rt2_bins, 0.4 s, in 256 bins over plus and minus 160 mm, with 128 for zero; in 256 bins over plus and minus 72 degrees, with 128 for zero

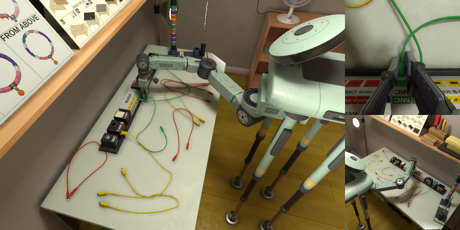R 841 -101 56, 0 1 -100, -8 100 1, 10. Base. Camera 363 824 984, 21 -64 -73, -95 -31 -1

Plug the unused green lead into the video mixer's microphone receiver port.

0 135 128 128 128 128 128 255 128 128 128
